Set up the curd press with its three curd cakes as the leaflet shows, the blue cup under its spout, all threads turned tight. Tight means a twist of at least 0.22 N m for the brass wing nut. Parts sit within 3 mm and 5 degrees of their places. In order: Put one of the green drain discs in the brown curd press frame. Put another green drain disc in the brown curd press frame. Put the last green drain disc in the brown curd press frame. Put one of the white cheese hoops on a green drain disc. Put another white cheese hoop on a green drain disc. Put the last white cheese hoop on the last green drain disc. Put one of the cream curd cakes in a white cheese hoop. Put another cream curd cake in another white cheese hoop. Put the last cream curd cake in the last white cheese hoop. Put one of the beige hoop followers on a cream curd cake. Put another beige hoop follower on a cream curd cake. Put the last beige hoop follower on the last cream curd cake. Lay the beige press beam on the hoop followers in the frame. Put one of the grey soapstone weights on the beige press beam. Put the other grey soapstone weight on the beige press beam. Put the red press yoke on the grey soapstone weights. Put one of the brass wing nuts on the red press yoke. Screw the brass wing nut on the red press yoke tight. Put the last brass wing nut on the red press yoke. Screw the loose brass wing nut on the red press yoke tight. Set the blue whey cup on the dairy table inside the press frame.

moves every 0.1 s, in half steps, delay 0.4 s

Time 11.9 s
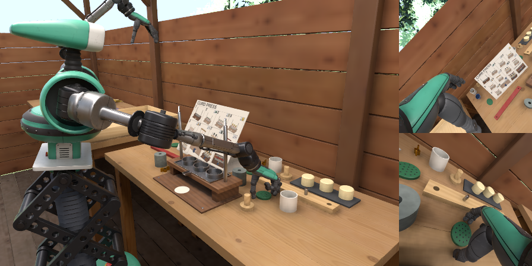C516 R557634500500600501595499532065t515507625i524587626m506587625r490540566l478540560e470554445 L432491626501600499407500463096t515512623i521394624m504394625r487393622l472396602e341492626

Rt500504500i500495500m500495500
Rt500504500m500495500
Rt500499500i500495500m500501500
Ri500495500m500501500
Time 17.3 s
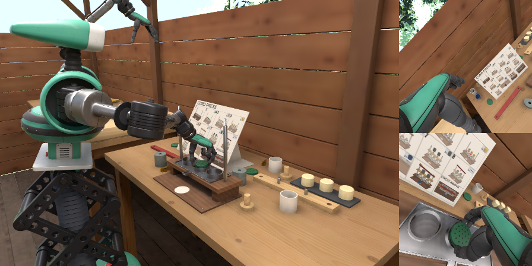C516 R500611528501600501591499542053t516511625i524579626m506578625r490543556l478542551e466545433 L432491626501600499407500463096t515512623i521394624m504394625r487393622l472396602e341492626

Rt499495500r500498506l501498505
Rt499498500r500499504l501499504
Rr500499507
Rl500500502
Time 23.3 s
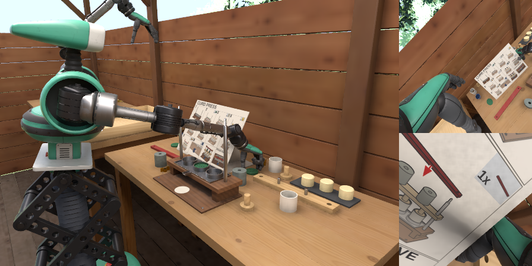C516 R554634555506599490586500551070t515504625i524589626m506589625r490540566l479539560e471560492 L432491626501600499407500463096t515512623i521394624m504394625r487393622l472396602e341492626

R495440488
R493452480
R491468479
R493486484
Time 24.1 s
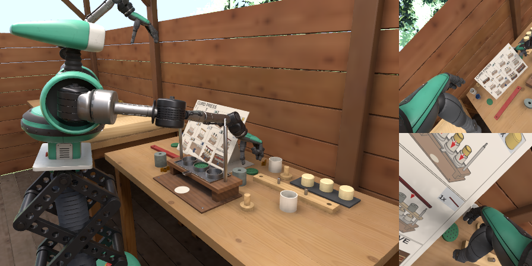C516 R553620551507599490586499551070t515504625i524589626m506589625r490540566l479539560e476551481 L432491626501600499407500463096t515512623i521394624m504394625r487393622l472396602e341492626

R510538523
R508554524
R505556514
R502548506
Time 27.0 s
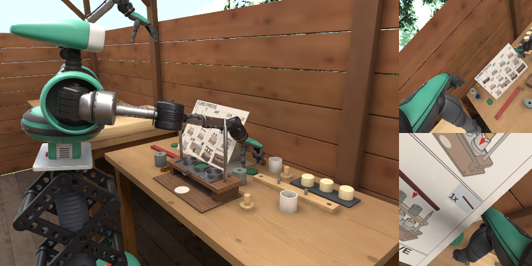C516 R554629555506599490586500551070t515504625i524589626m506589625r490540566l479539560e473557489 L432491626501600499407500463096t515512623i521394624m504394625r487393622l472396602e341492626

R500500500
hold
hold
R500478500
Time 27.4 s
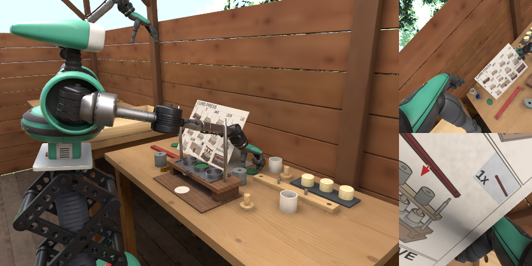C516 R554634555506599490586500551070t515504625i524589626m506589625r490540566l479539560e471560492 L432491626501600499407500463096t515512623i521394624m504394625r487393622l472396602e341492626

R500456498
R498440494
R495440488
R493452482
R491468479
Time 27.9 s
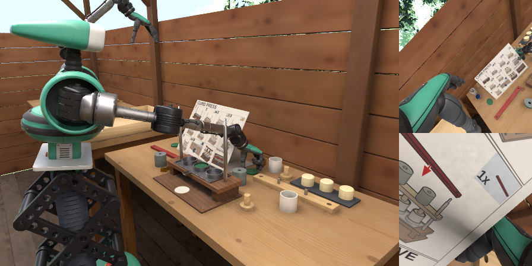C516 R554633555506599490586500551070t515504625i524589626m506589625r490540566l479539560e472559492 L432491626501600499407500463096t515512623i521394624m504394625r487393622l472396602e341492626

R491486485
hold
hold
R500500500
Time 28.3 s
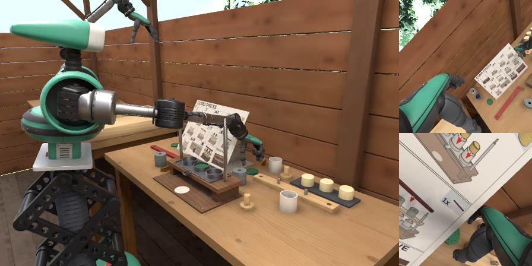C516 R554621553507599490586499551070t515504625i524589626m506589625r490540566l479539560e476551481 L432491626501600499407500463096t515512623i521394624m504394625r487393622l472396602e341492626

hold
R502510506
R509528517
R510546523
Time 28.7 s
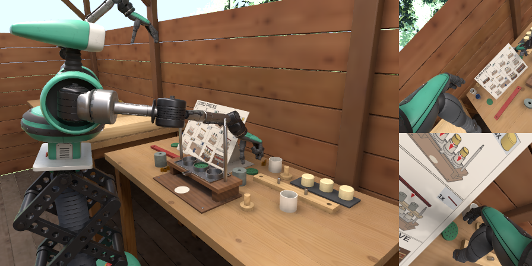C516 R553619551507599490586499551070t515504625i524589626m506589625r490540566l479539560e476551480 L432491626501600499407500463096t515512623i521394624m504394625r487393622l472396602e341492626

R507554520
R503552510
R500542502
R500526500
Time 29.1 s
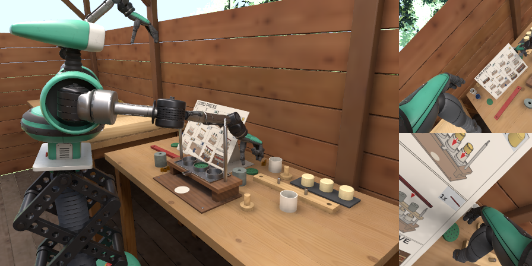C516 R554623553506599490586500551070t515504625i524589626m506589625r490540566l479539560e474554486 L432491626501600499407500463096t515512623i521394624m504394625r487393622l472396602e341492626

hold
R500502500
hold
hold
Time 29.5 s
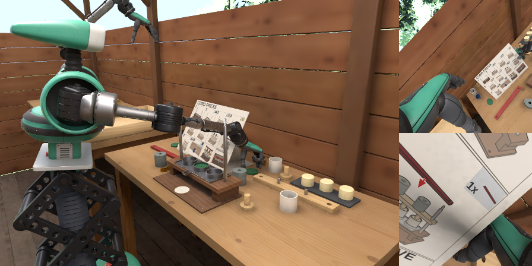C516 R554632555506599490586500551070t515504625i524589626m506589625r490540566l479539560e472559491 L432491626501600499407500463096t515512623i521394624m504394625r487393622l472396602e341492626

R500478500
R500456500
R498440494
R495442488
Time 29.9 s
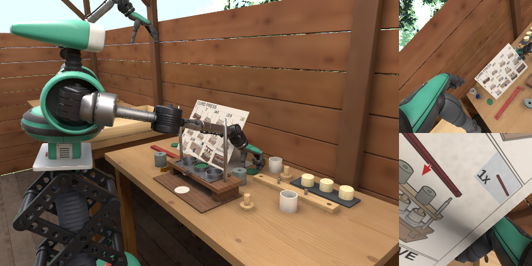C516 R554634555506599490586500551070t515504625i524589626m506589625r490540566l479539560e471560492 L432491626501600499407500463096t515512623i521394624m504394625r487393622l472396602e341492626

R493452480
R491468479500500502500
R493484484
hold
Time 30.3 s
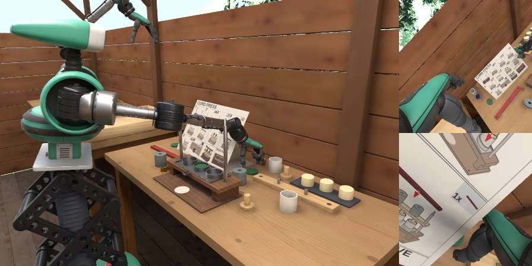C516 R554624554507599490586499551070t515504625i524589626m506589625r490540566l479539560e474554485 L432491626501600499407500463096t515512623i521394624m504394625r487393622l472396602e341492626

hold
hold
hold
R505520512
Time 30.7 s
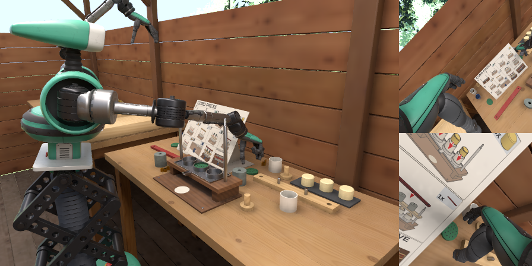C516 R553619551506599491586499551070t515504625i524589626m506589625r490540566l479539560e476551480 L432491626501600499407500463096t515512623i521394624m504394625r487393622l472396602e341492626

R509540521
R508556524
R505554514
R502546506
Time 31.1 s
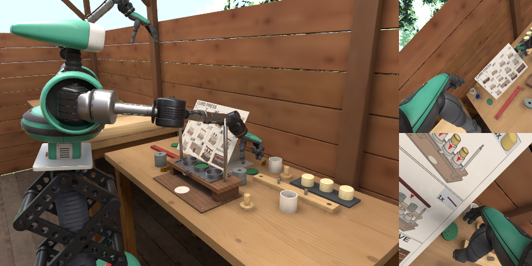C516 R553620552506599490586500551070t515504625i524589626m506589625r490540566l479539560e475552481 L432491626501600499407500463096t515512623i521394624m504394625r487393622l472396602e341492626

R502534500
R500518498
hold
R500500500
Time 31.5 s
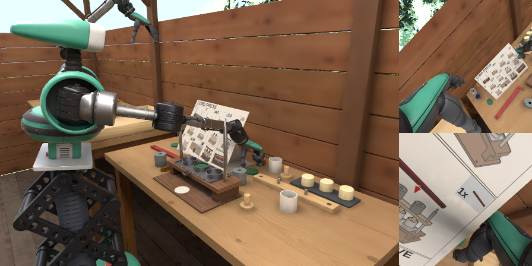C516 R554630555505599490586500551070t515504625i524589626m506589625r490540566l479539560e473557490 L432491626501600499407500463096t515512623i521394624m504394625r487393622l472396602e341492626

hold
hold
Rt500504500i500496500m500495500
hold
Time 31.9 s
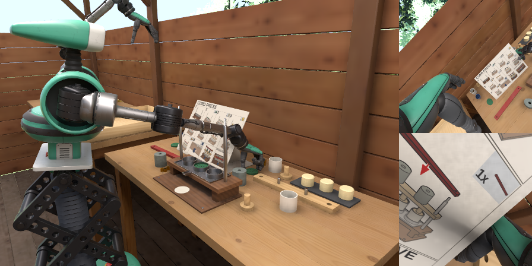C516 R555634555506599490586500551070t515504625i524589626m506589625r490540566l479539560e471560492 L432491626501600499407500463096t515512623i521394624m504394625r487393622l472396602e341492626

Rt500504500i500496500m500495500
Rt500504500i500496500m500495500
Rt500504500i500495500m500495500
Rt500504500i500495500m500495500
Rt500504500i500495500m500495500
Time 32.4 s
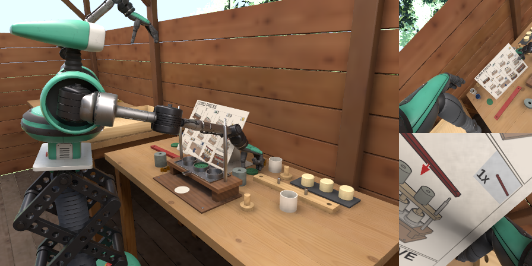C516 R555634555506599490586500551063t515507625i524586626m506584625r490540566l479539560e471560493 L432491626501600499407500463096t515512623i521394624m504394625r487393622l472396602e341492626

Rt500504500i500495500m500495500
Rt500499500i500495500m500500499
Rt500502500i499499500m500499500
Rt500510499i499497499m500496499r500500498l500500499
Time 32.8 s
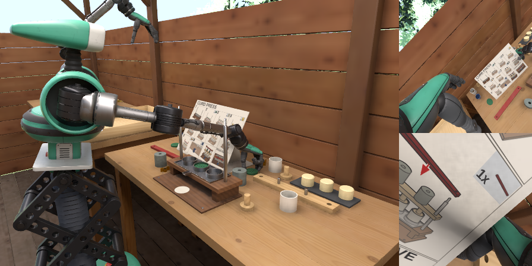C516 R555634555506599490586500551054t515511625i524581626m506579625r490540566l479539560e471560492 L432491626501600499407500463096t515512623i521394624m504394625r487393622l472396602e341492626

Rt501518498i499494499m500492499r500500497l500500497
R498488500t501519498i499492499m500491498
R496468498t501519498i499490499m500490498r500500497l501500497
R487446487r500500497
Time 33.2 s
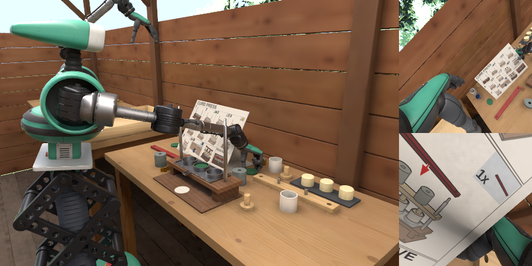C516 R555634555506599490586500551053t515511625i524578626m506578625r490540566l479539560e471560492 L432491626501600499407500463096t515512623i521394624m504394625r487393622l472396602e341492626

R468432470r500500497l501501498
R449430453t501518497r500500497l500500498
R434436440
R428446435r500500497l500500498
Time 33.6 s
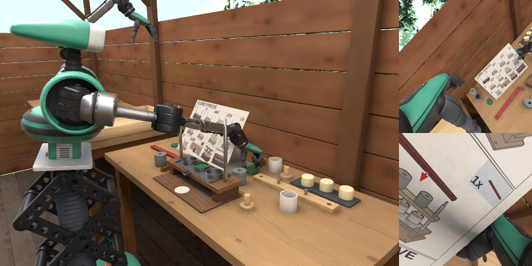C516 R554631555506599490586500551050t515513625i524578625m506577625r490540563l479539556e472558490 L432491626501600499407500463096t515512623i521394624m504394625r487393622l472396602e341492626

R423452433
R423454433
R423454431r499501499l500501499
R423458427
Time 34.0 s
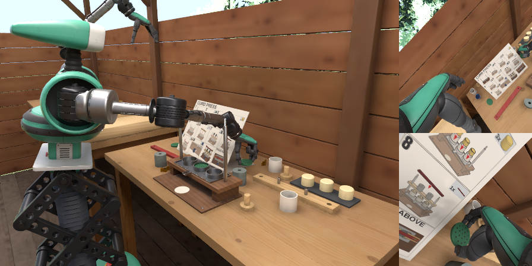C516 R544616545508599491586498551049t515513624i524578625m506576625r490540559l479540554e476546463 L432491626501600499407500463096t515512623i521394624m504394625r487393622l472396602e341492626

R425464423
R431474420r500501499l500501499
R438492418
R451510429
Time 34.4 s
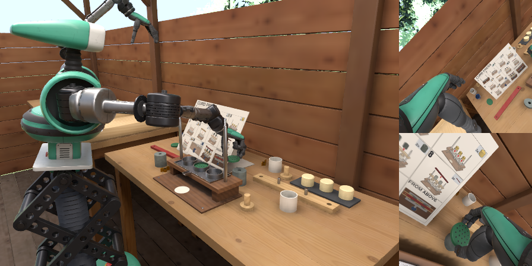C516 R530608534508599491586498551049t515513624i524578625m506576625r490540558l479540552e473542448 L432491626501600499407500463096t515512623i521394624m504394625r487393622l472396602e341492626

R469526450r500502499
R484528475
R493518490
R498504498500500502500
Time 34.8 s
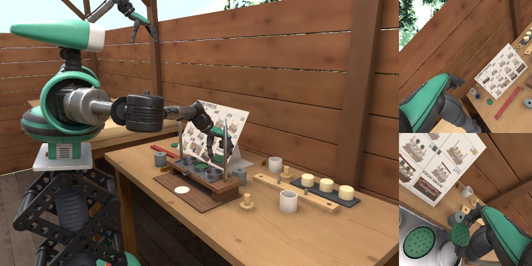C516 R516603518508599491586498551049t515513624i524578625m506576625r490542557l478542551e464540429 L432491626501600499407500463096t515512623i521394624m504394625r487393622l472396602e341492626

R500498500500500502500
hold
hold
R502510500498500498500
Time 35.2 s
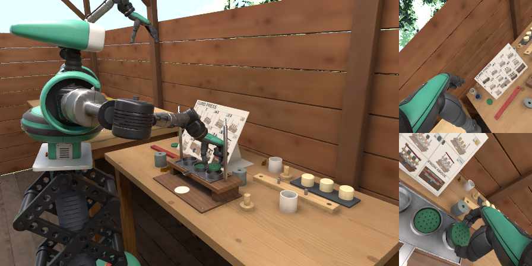C516 R512607511508599490586498551049t515513624i524578625m506576625r490543556l478542551e459541424 L432491626501600499407500463096t515512623i521394624m504394625r487393622l472396602e341492626

R502518500
R502522500498500498500
R502516500500500498500e502500502
Re502496502
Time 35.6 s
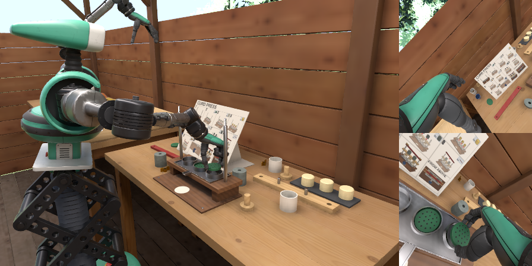C516 R512607511507599490586499551049t515513624i524578625m506576625r490543556l478542551e459542424 L432491626501600499407500463096t515512623i521394624m504394625r487393622l472396602e341492626

hold
hold
hold
hold
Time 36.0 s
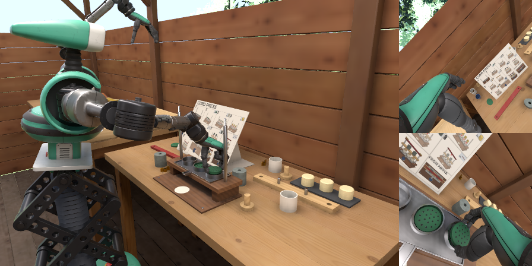C516 R512611511508599489586498551049t515513624i524578625m506576625r490543556l478542551e460542425 L432491626501600499407500463096t515512623i521394624m504394625r487393622l472396602e341492626

Lr500502500
Li501500500m501500500r500520501l501508504
Li502500500r501552487l503537506
Li502500500m502500500r502562457l507561486
Lr502540448l506552460
Lr502513462l504525456
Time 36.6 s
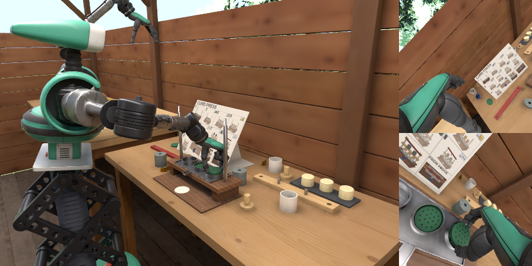C516 R512611511508599489586498551049t515513624i524578625m506576625r490543556l478542551e460542425 L432491626501600499407500463096t515512623i521394624m504394625r487395622l472396602e341492626

Lr501501488l500503475
Lr500500498l501500492
Rt500514498i500493499m500492498 Lr500500497l500500495
Rt500505500i500498500m500497500 Lr500500498l500500498
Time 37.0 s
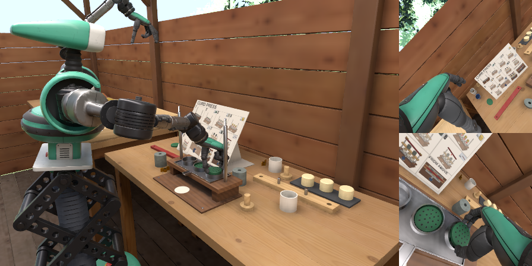C516 R512611511508599489586498551049t515513624i524578625m506576625r490543556l478542551e460542425 L432491626501600499407500463096t515512623i523394624m506394625r489459582l478458589e341492626

Rt500499500i500501500m500501500 Lr500500498l500500498
Rt500499500i499502500m500501500 Lr500500499l500500499
Rt500499500i500502500m500502500
Rt500498500i500502500m500502500
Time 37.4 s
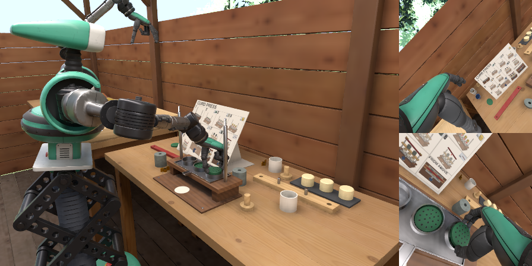C516 R512611511508599489586498551050t515512624i524578625m506576625r490543556l478542551e460542425 L432491626501600499407500463096t515512623i523394624m506394625r490460568l479461561e341492626

Rt500495500i500505500m500507500r500499501l500499501
Rt500493500i500508500m500510500r500499502
Rt500496500r500498506l501498505
Rr500499504l501499504
